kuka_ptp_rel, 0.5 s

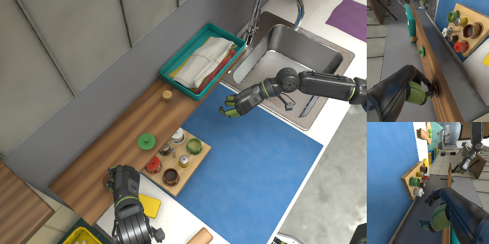R joints 84 57 -82 86 113 -39 -93, 632 -243 175, 75 3 -66, -4 100 0, 43, tips 15 18 125, 24 75 125, 6 76 125, -10 40 66, -21 39 60. L joints 97 40 -86 70 89 -39 -61, 726 221 272, 76 22 -61, -28 96 0, 1, tips 15 -35 124, 17 -59 126, 7 -44 64, -10 -41 57, -21 -40 52. Torso joints 476. Base. Camera 427 283 1038, 29 -38 -88, -79 -61 0

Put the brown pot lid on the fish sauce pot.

R: PTP_REL {A1 0.01, A2 0.04, A3 -0.01, A4 0.07, A5 -0.02, A6 0.01, A7 0.03}
R: GRIP(42.8)
L: PTP_REL {A1 0.77, A2 0.31, A3 0.10, A4 0.95, A5 -0.43, A6 -0.77, A7 1.04}
L: GRIP(0.0)
